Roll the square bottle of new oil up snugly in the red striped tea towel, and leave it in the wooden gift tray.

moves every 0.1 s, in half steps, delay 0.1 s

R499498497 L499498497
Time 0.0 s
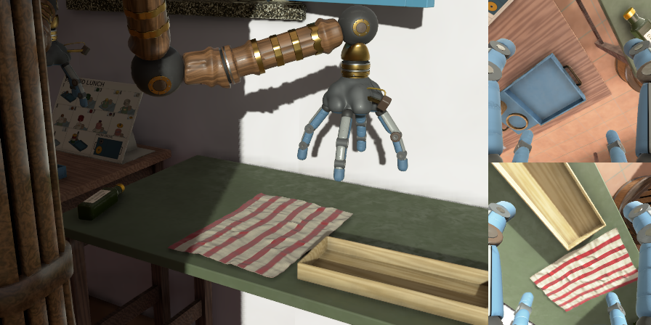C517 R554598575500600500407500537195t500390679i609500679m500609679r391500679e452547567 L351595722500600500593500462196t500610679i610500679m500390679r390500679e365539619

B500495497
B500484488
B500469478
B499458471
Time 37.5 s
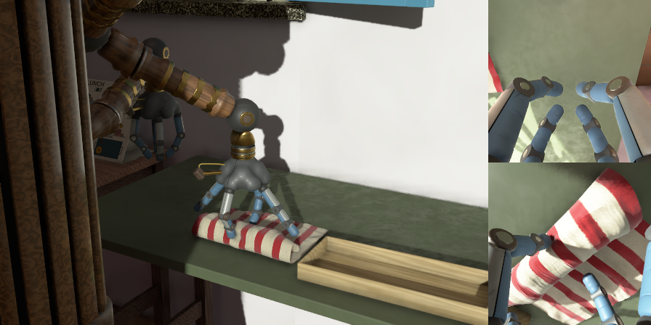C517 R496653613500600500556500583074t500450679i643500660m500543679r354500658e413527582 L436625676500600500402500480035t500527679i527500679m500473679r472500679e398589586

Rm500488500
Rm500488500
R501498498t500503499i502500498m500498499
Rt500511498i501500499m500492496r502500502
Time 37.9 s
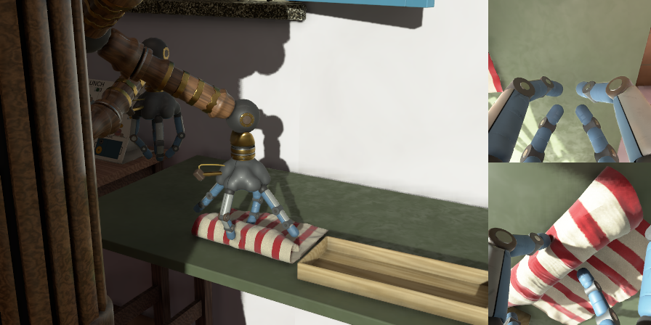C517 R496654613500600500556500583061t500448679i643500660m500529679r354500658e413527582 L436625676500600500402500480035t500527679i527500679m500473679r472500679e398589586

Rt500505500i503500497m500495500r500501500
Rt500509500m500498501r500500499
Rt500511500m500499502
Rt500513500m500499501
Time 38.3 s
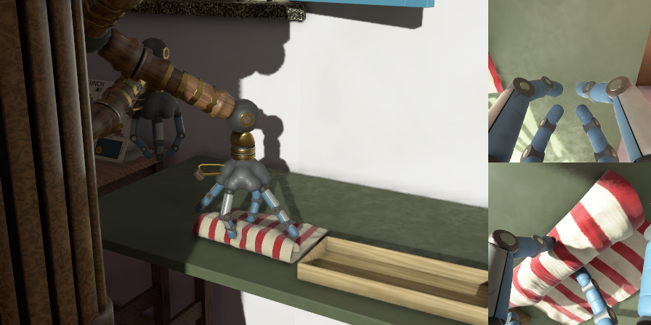C517 R496654613500600500556500583050t500454679i643500661m500523678r355500659e413527582 L436625676500600500402500480035t500527679i527500679m500473679r472500679e398589586

Rt500514499m500498500
Rt500508497i502500498m500488495r496500497
Rt500515493i499500501m500476489r499500500
Rt500521490i495500504m500467483r504500503
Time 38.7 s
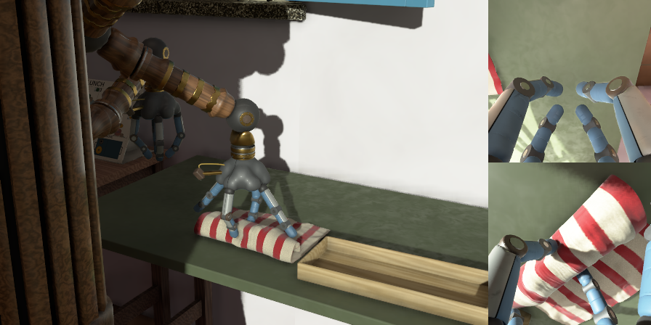C517 R496653613500600500556500583045t500461680i642500661m500526680r358500661e413527582 L436625676500600500402500480035t500527679i527500679m500473679r472500679e398589586

R501502498497500503500i492500506m500469483r509500507
R499502497490500507500i492500506r509500506
R500500496484500511500i492500506r505500503
R500498496478498514500i492500505r501500501
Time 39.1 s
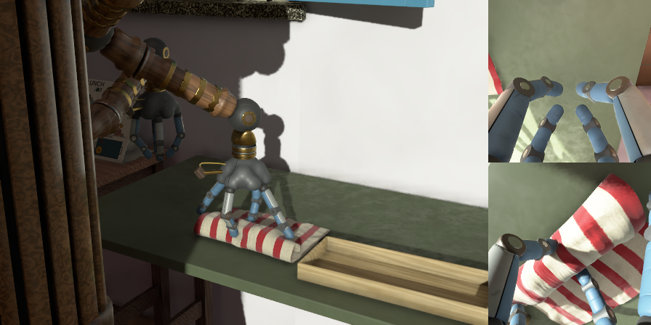C517 R495654613497600497556504583044t500461680i635500667m500524680r369500669e416527584 L436625676500600500402500480035t500527679i527500679m500473679r472500679e398589586

R498498495475498517500i495500503e561498534
R499496493471500520500r499500499
R499496493469500521500i496500502
R501498494468500523500i495500503
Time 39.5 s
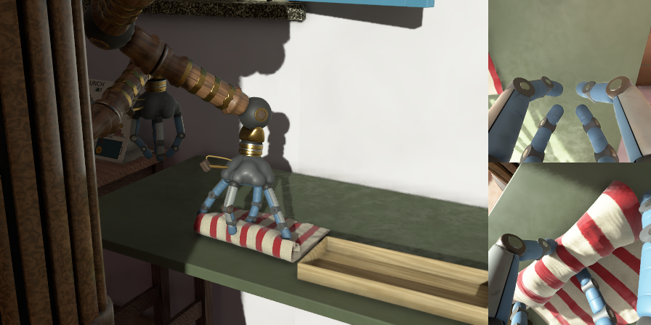C517 R494653612486597478553526581044t500461680i628500672m500524680r371500671e427527590 L436625676500600500402500480035t500527679i527500679m500473679r472500679e398589586

R498498495468500523500i495500503
R500500496468500523500i496500502
R500500496468500523500
R501502498471500522500
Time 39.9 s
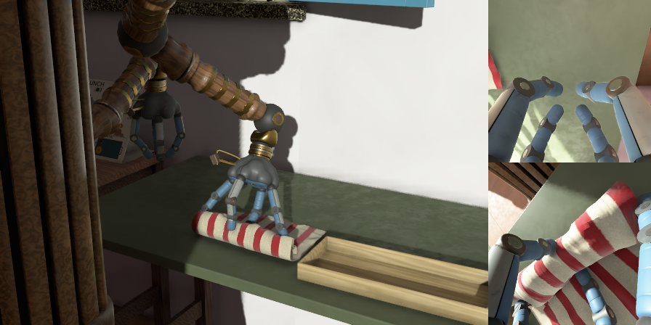C517 R494653611470583453546556569044t500461680i621500675m500524680r375500674e449534594 L436625676500600500402500480035t500527679i527500679m500473679r472500679e397589585

R501502498474500519500i498500501
R501500498479500517500i498500501r497500498
R501498498489500510500t500519492i504500498m500477487r492500495
R501496498499500502500t500513496i515500491m500492494r482500487
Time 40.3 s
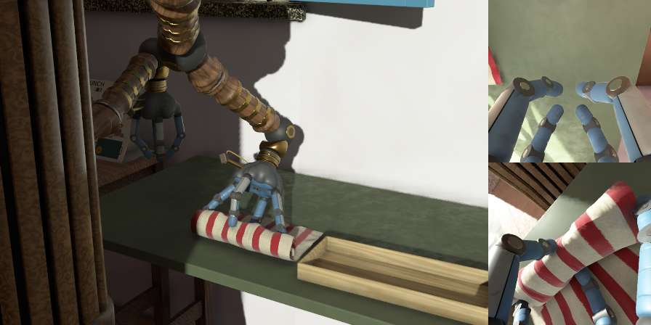C517 R494654610461568438537573557044t500461680i620500676m500525681r376500674e466541593 L436625676500600500402500480035t500527679i527500679m500473679r472500679e397589585

R503496503508500497500t500504499i521500486m500509498r485500489e497488507
R507498510514500493500t500507499m500504498r493500494
R511496516518502488500t500500499i513500490m500508498r494500494
R514496517522502486500t500502499m500506499r493500494
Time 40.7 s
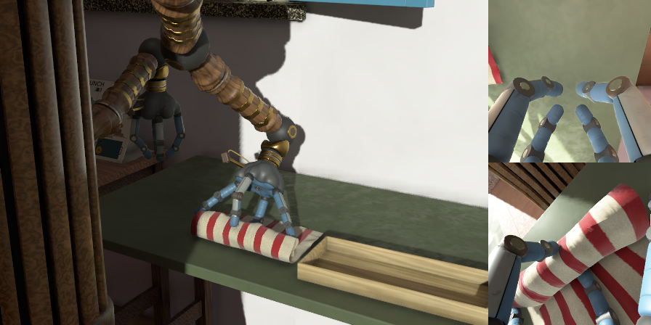C517 R495653612463573443539568562047t500465680i640500663m500532679r362500664e460537595 L436625676500600500402500480035t500527679i527500679m500473679r472500679e397589585

R515496520525500483500t500495499m500510499
R515494520526500481500t500497500i501500499m500504500
R512490516529500480500t500492500m500506501e442468503
R509488510530500481500t500487500m500509501
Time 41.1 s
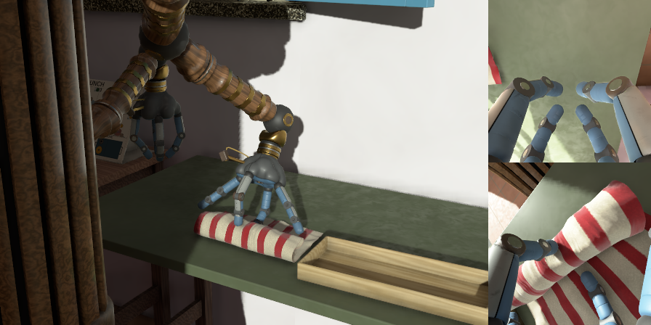C517 R498653617471585456547553571059t500462679i646500658m500540678r354500658e451532595 L436625676500600500402500480035t500527679i527500679m500473679r472500679e398589586

R499484497531500479500t500486499i502500498
R489482480529502478500t500493500m500506500
R481486470529500478500t500501500
R478498466529500478500t500503500e407486463
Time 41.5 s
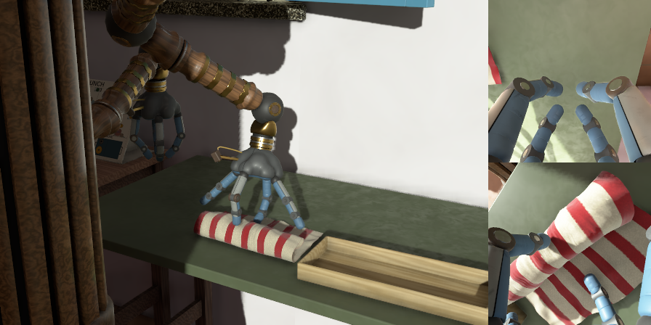C517 R498650617486597480554524581081t500448679i644500659m500549679r354500658e427524591 L436625676500600500402500480035t500527679i527500679m500473679r472500679e397589585

R483510470528500482500e427498463
R492520479523500484500t500502500i502500498m500498500e449510466
R499518488514500489500t500507500m500492500
R500510496t500511500m500488500
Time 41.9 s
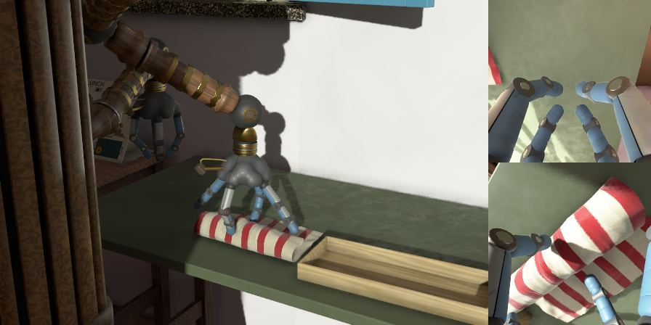C517 R495652613498600498556503583078t500451679i644500659m500549679r354500658e415523585 L435625676500600500402500480035t500527679i527500679m500473679r472500679e398589586

R498504499t500512500m500488500
Rt500512500m500488500
Rt500512500m500488500
Rt500513500m500487500
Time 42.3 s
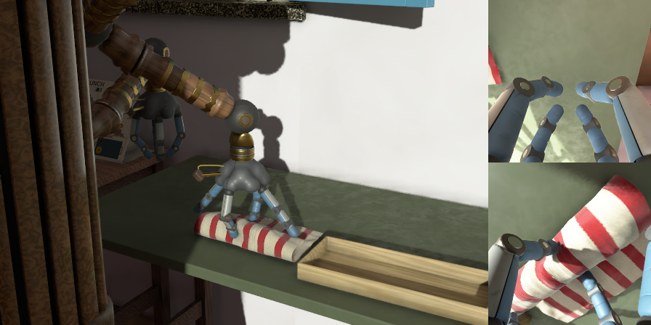C517 R495654613500600500556500583049t500465679i643500660m500534679r354500658e414524584 L436625676500600500402500480035t500527679i527500679m500473679r472500679e398589586

Rt500504498m500494498
Rt500514494i499500500m500481492r504500504
Rt500522489i496500503m500471485r507500506
Rt500524489i493500506m500468484r508500506
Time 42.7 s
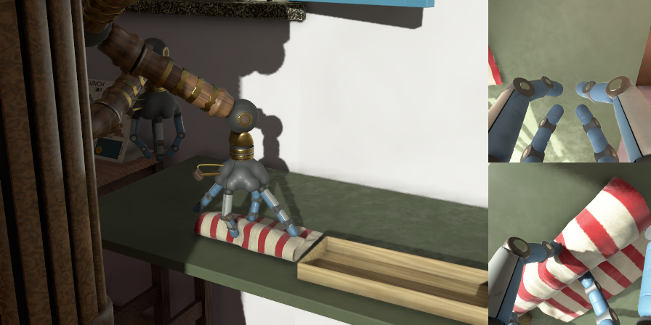C517 R495654613500600500556500583046t500467680i642500661m500532681r355500658e414524584 L436625676500600500402500480035t500527679i527500679m500473679r472500679e398589585

R501500498i494500504r508500506
Ri495500503r508500506
Ri496500503r508500505
Ri492500505r508500505
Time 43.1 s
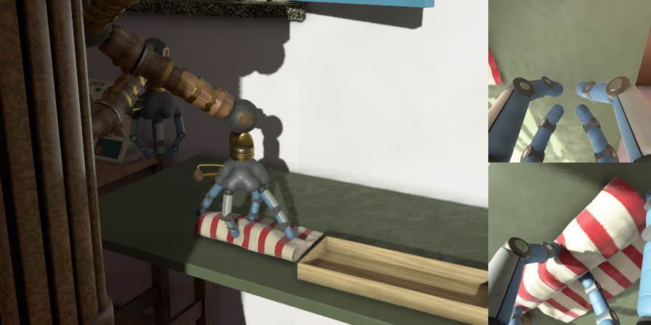C517 R495654613500600500556500583044t500468680i632500669m500532681r365500666e414524584 L436625676500600500402500480035t500527679i527500679m500473679r472500679e398589586

Ri493500504r508500505
Ri497500502r508500505
Ri497500502r508500505
R501500498i496500502r508500505
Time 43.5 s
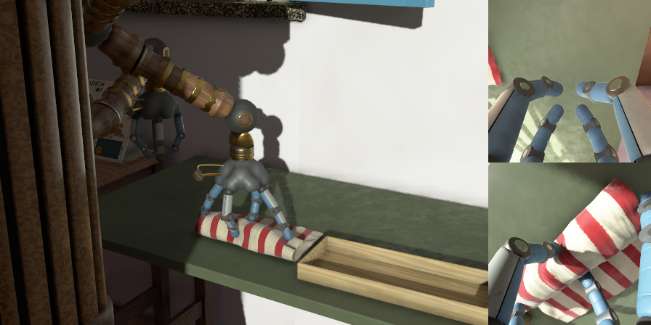C517 R495654613500600499556500583044t500468680i626500672m500532681r370501670e414524584 L436625676500600500402500480035t500527679i527500679m500473679r472500679e398589586

Ri499500501r508499505
Ri499500500r508499505
hold
Ri501500499
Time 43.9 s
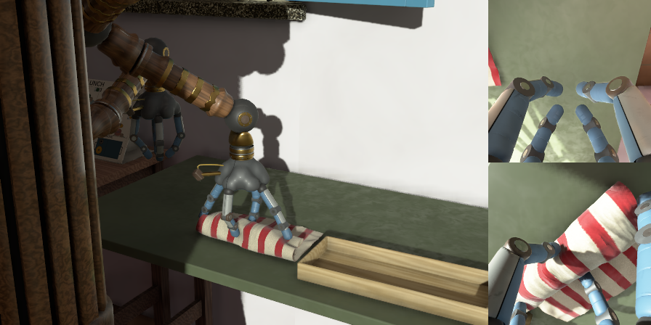C517 R495653613501600499556500583044t500469680i624500674m499533681r372501671e414524583 L436625676500600500402500480035t500527679i527500679m500473679r472500679e398589586

Ri498500501m501467483r506499503
Ri497500502
Ri497500501
Rr507499504
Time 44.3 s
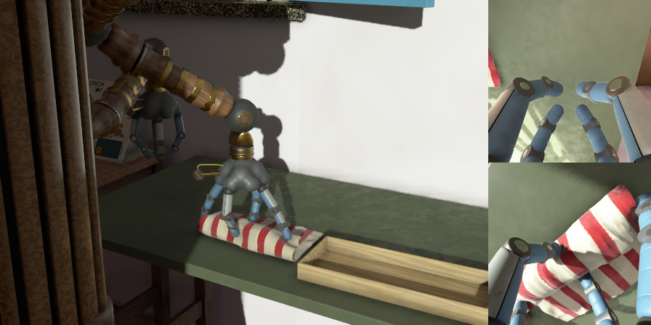C517 R495653613501600499555501583045t500468680i622500675m498533681r373501672e414524583 L436625676500600500402500480035t500527679i527500679m500473679r472500679e398589586

Ri499500500r507499504
Ri497500501
Ri496500502
Ri496500502
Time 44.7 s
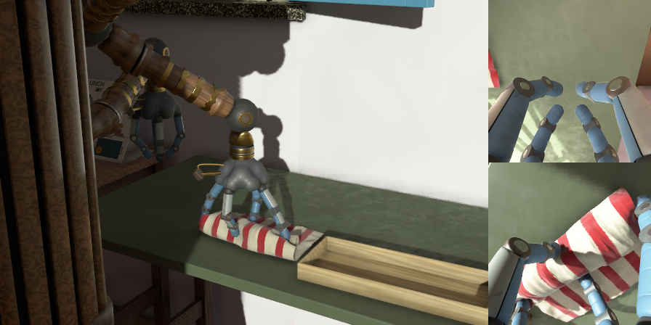C517 R495653613500600499555501583045t500468680i620500675m497533681r378502675e414524584 L436625676500600500402500480035t500527679i527500679m500473679r472500679e398589586

Rr503498501
hold
Rr503498501
Rr504498502
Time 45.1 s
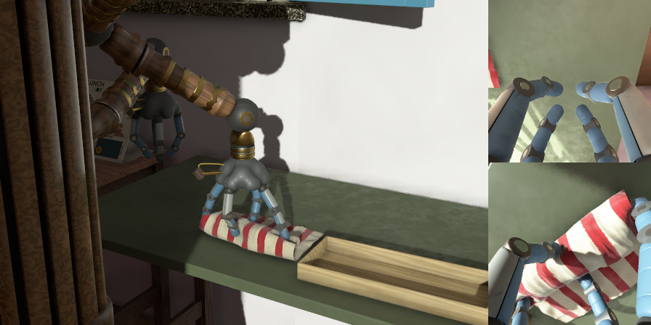C517 R495653613499600498556502583045t500468680i616500677m497533681r380502675e415524584 L436625676500600500402500480035t500527679i527500679m500473679r472500679e398589586

Rr504498502
hold
hold
hold
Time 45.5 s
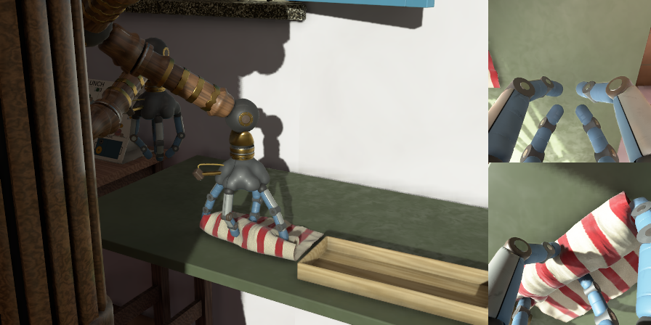C517 R495653613500600499556501583045t500468680i616500677m497533681r382502676e414524584 L436625676500600500402500480035t500527679i527500679m500473679r472500679e398589586

hold
hold
hold
hold
hold
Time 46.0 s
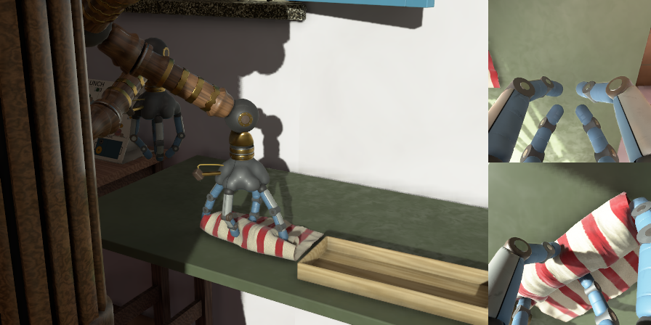C517 R495653613500600500556500583045t500468680i616500677m498533681r383501677e414524584 L436625676500600500402500480035t500527679i527500679m500473679r472500679e398589586

hold
hold
hold
hold
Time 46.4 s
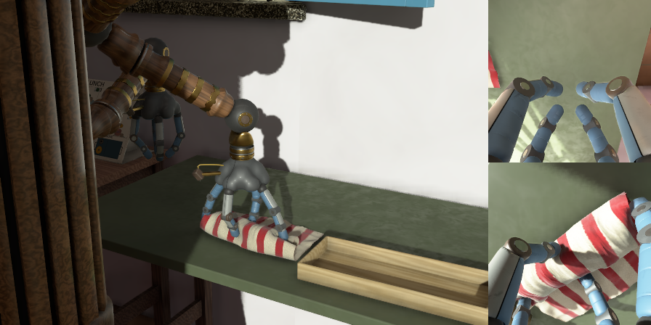C517 R495653613500600500555500583045t500468680i616500677m499533681r383501677e414524584 L436625676500600500402500480035t500527679i527500679m500473679r472500679e398589586

hold
hold
hold
hold
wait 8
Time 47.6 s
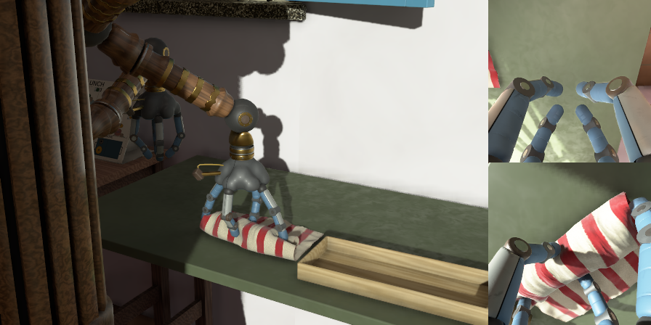C517 R495653613500600499556500583045t500469680i616500677m497533681r383502677e414524584 L436625676500600500402500480035t500527679i527500679m500473679r472500679e398589586

hold
hold
hold
hold
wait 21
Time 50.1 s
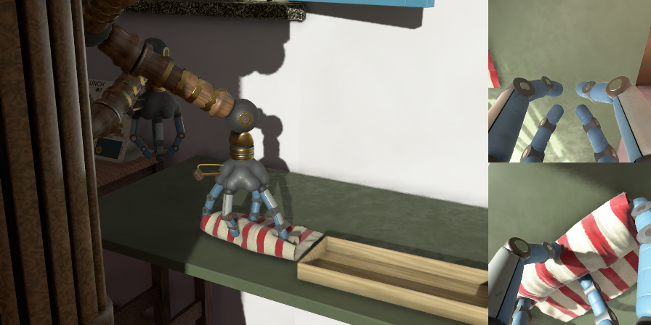C517 R495653613500600499556500583045t500469680i616500677m497533681r383501677e414524584 L436625676500600500402500480035t500527679i527500679m500473679r472500679e398589586

hold
hold
hold
hold
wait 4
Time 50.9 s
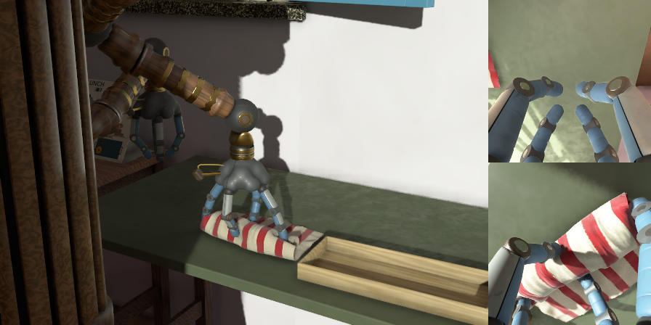C517 R495653613500600500556500583045t500468680i616500677m498533681r383501677e414524584 L436625676500600500402500480035t500527679i527500679m500473679r472500679e398589586

hold
hold
hold
hold
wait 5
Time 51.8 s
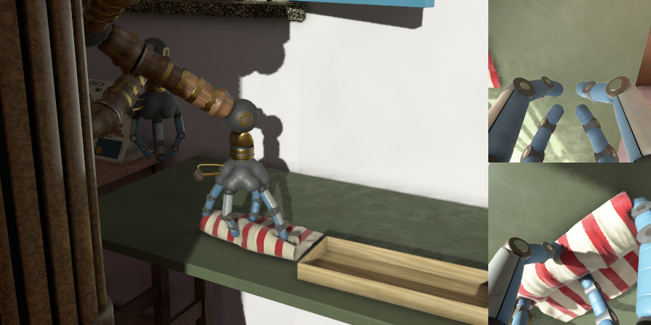C517 R495653613500600500556500583045t500468680i616500677m499533681r383501677e414524584 L436625676500600500402500480035t500527679i527500679m500473679r472500679e398589586

hold
hold
hold
hold
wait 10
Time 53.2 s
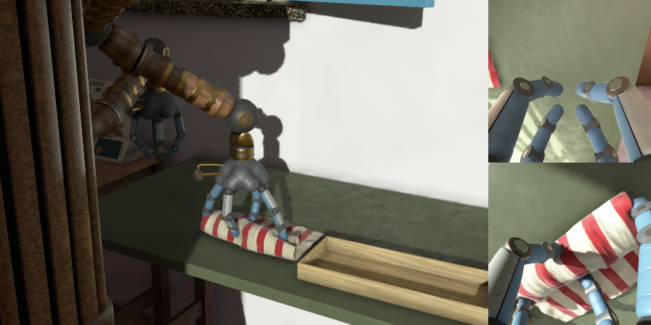C517 R495654613500600500556500583045t500468680i616500677m499533681r383501677e414524584 L436625676500600500402500480035t500527679i527500679m500473679r472500679e398589586

hold
hold
hold
hold
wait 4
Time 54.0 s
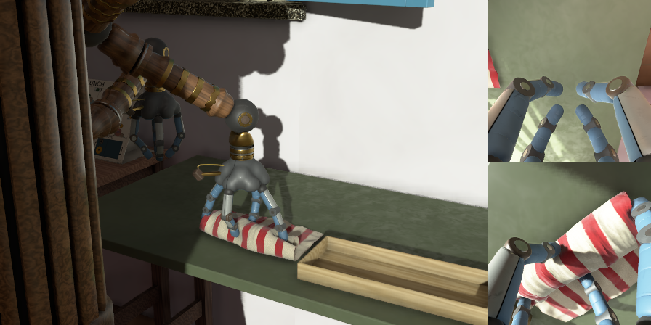C517 R495653613500600500556500583045t500468680i616500677m499533681r383501677e414524584 L436625676500600500402500480035t500527679i527500679m500473679r472500679e398589586

hold
hold
hold
hold
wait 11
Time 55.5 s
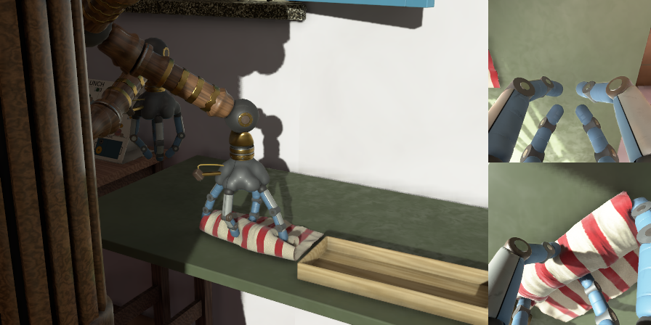C517 R495654613500600500556500583045t500468680i616500677m499533681r383501677e414524584 L436625676500600500402500480035t500527679i527500679m500473679r472500679e398589586

hold
hold
hold
hold
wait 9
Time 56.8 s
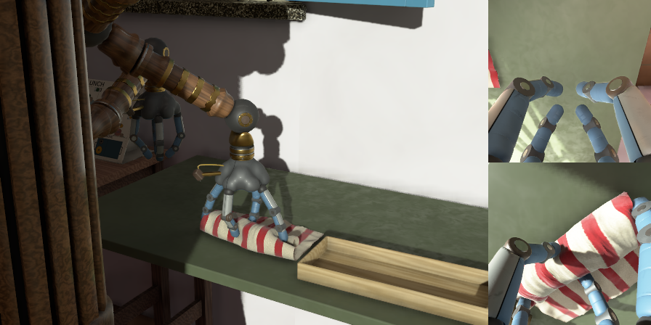C517 R495654613500600500556500583045t500468680i616500677m499533681r383501677e414524584 L436625676500600500402500480035t500527679i527500679m500473679r472500679e398589586

hold
hold
hold
hold
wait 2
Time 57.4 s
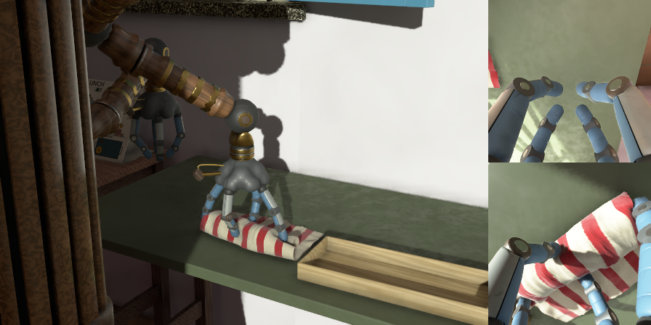C517 R495654613500600500556500583045t500468680i617500677m498533681r383501677e414524584 L436625676500600500402500480035t500527679i527500679m500473679r472500679e398589586

hold
hold
hold
hold
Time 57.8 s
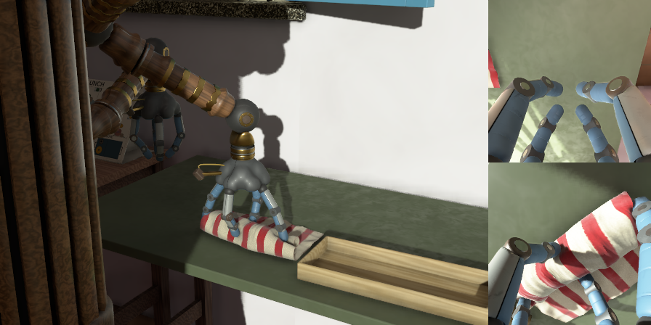C517 R495654613500600499556501583045t500468680i617500677m498533681r383501677e414524584 L436625676500600500402500480035t500527679i527500679m500473679r472500679e398589586

hold
hold
hold
R499502497496500505500
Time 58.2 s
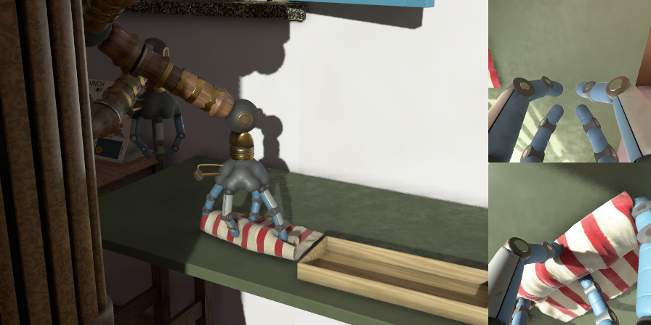C517 R495654613500600500556500583045t500468680i617500677m498533681r383501677e414524584 L436625676500600500402500480035t500527679i527500679m500473679r472500679e398589586

R499500497490500509500
R500500496484498512500
R501498494478498514500
R499498493472498518500
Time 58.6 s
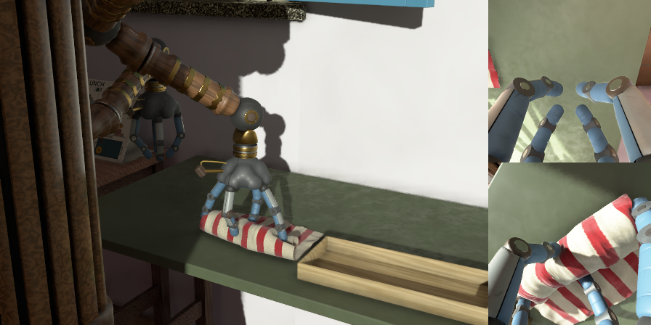C517 R495653612494599491555511583045t500468680i616500677m497533681r383500677e418524586 L436625676500600500402500480035t500527679i527500679m500473679r472500679e398589586

R499498493469500521500
R499498493468500523500e581516530
R497500492466498522500
R497500492466498522500
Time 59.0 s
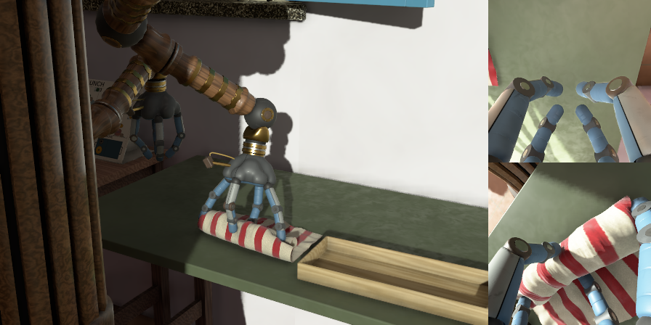C517 R494653611480593469551537578045t500468680i616500677m498533681r384500677e431526592 L436625676500600500402500480035t500527679i527500679m500473679r472500679e397589585

R499502493465498524500
R501504494468500523500e609536511
R501506494469500521500
R500506496472498518500
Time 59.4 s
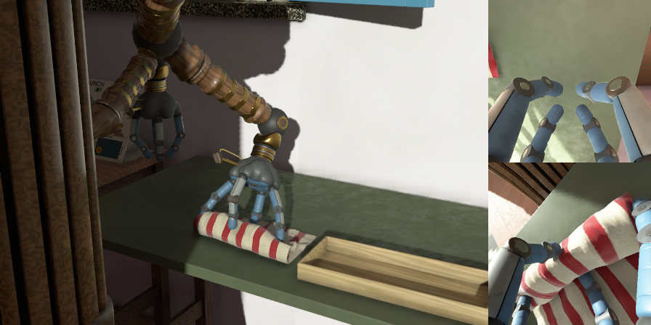C517 R493653610467579448542562566044t500469680i616500677m499533681r384500677e449532595 L436625676500600500402500480035t500527679i527500679m500473679r472500679e397589585

R502504496478498514500i499500500m501468483
R502502496490500509500t500517492i507500496m501475488r493500496
R502500496t500508496i517500491m501487494r483500491
R505500504508502497500t500496499i522500486m501502498r478500487
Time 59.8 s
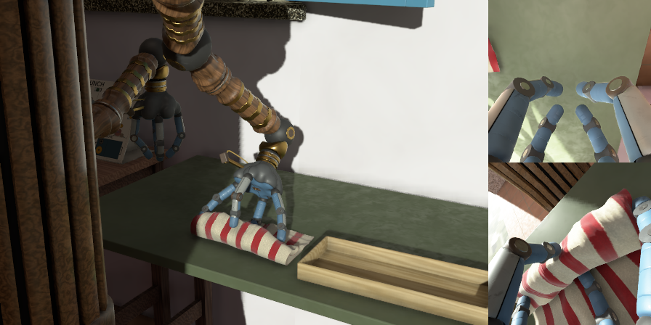C517 R493653610462568438536573558045t500468680i620500675m499533681r380500675e465539594 L436625676500600500402500480035t500527679i527500679m500473679r472500679e397589585

R509500510514500493500t500501499i522500484m501498498r481500487
R512496516518500488500t500496499m500504498r488500491
R514494522522502486500t500498499m500502499r492500493e465472511
R518494523525502483500t500492499m500508499e458466512
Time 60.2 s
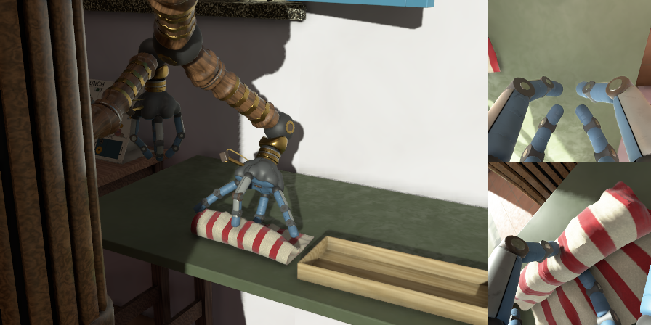C517 R496653613466577446541564565050t500465679i644500659m500534679r358500661e460536595 L436625676500600500402500480035t500527679i527500679m500473679r472500679e397589585

R517494521528502482500t500497500m500503500
R512490516530502481500t500494500m500507500
R507484510530500481500t500491500m500510500r499500499
R495482496529500478500t500489500m500510501
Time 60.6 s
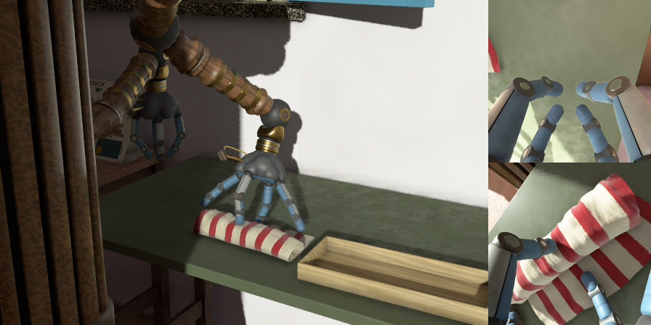C517 R499652619476590464549543576063t500458679i646500658m500541678r355500658e448528596 L436625676500600500402500480035t500527679i527500679m500473679r472500679e398589585

R483482484529502478500t500493500e407462483
R475490473531502479500t500498500e407470474
R474500469529500480500t500501500m500501500e411484465
R481512474526500481500
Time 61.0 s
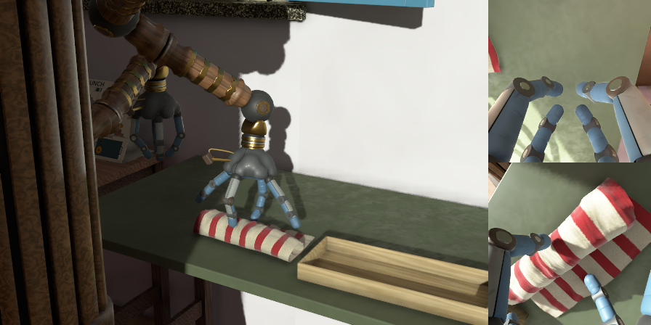C517 R496650616490599487555517582080t500449679i646500657m500549679r354500657e427520592 L435625676500600500402500480035t500527679i527500679m500473679r472500679e397589586

R488520484523500484500t500502500m500496500
R495518491513500490500t500507500m500491500
R498510495t500512500m500487500
R500504500t500512500m500487500
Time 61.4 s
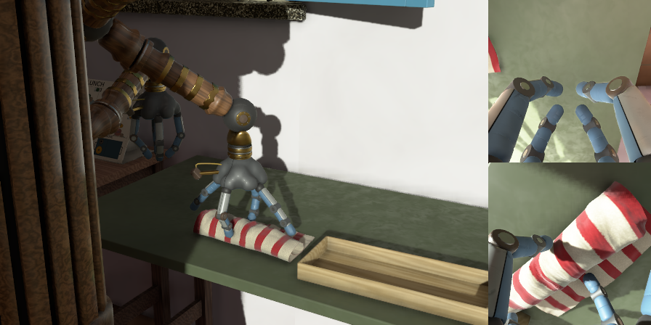C517 R494653614500600500555500583069t500455679i646500657m500543679r354500657e415522585 L436625676500600500402500480035t500527679i527500679m500473679r472500679e398589586

Rt500512500m500487499
Rt500512500m500487499
Rt500513500m500488500
Rt500506498i500500501m500492497r501500501
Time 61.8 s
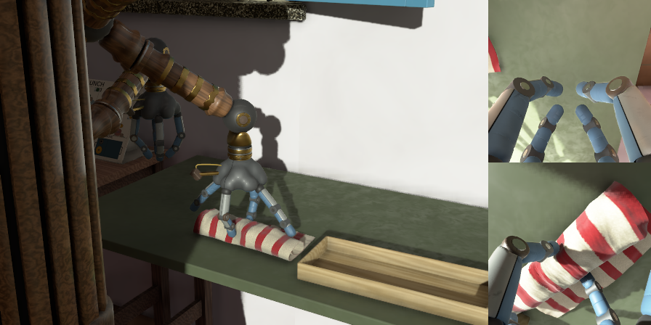C517 R494654614500600499555501583047t500466681i646500657m500533682r354500657e414522585 L436625676500600500402500480035t500527679i527500679m500473679r472500679e398589586

R501500498t500516493i496500504m500478490r506500505
Rt500523488i492500506m500467483r508500506
R501500498497500503500t500525488i492500506m500465482r508500506
R501500498490500507500i492500506r508500506
